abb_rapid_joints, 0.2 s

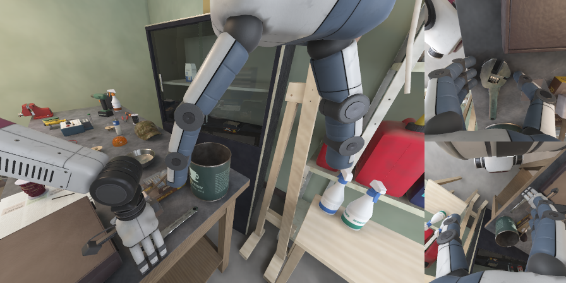R joints 140 20 114 104 138 111 -168, 315 -45 373, 0 0 -100, 0 100 0, 126, tips 0 -75 145, 23 74 147, 0 74 147, -23 74 147. L joints 141 39 44 134 -79 -57 -57, 410 178 18, 0 0 -100, 73 68 0, 67, tips 0 43 145, 23 -42 147, 0 -42 147, -23 -42 147. Torso joints 158. Camera 205 0 445, 88 0 -47, 0 -100 0
T_ROB_R: MoveAbsJ [139.8,19.8,114.1,104.3,137.7,110.7,-168.2], vmax, fine, tool0;
T_ROB_R: g_MoveTo 126.1;
T_ROB_R: Set_thumb [0.0,-75.3,145.1];
T_ROB_R: Set_index [23.0,73.6,146.7];
T_ROB_R: Set_middle [0.0,73.6,146.7];
T_ROB_R: Set_ring [-23.0,73.6,146.7];
T_ROB_L: MoveAbsJ [140.5,38.6,44.4,134.0,-78.8,-56.9,-57.0], vmax, fine, tool0;
T_ROB_L: g_MoveTo 67.3;
T_ROB_L: Set_thumb [0.0,43.2,145.1];
T_ROB_L: Set_index [23.0,-41.9,146.7];
T_ROB_L: Set_middle [0.0,-41.9,146.7];
T_ROB_L: Set_ring [-23.0,-41.9,146.7];
Set_torso [157.5];

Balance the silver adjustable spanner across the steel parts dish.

T_ROB_L: MoveAbsJ [140.5,38.5,44.4,134.0,-78.9,-56.9,-56.9], vmax, fine, tool0;
T_ROB_L: g_MoveTo 46.4;
T_ROB_L: Set_thumb [0.0,31.6,145.1];
T_ROB_L: Set_index [23.0,-30.4,146.7];
T_ROB_L: Set_middle [0.0,-30.3,146.7];
T_ROB_L: Set_ring [-23.0,-30.3,146.7];
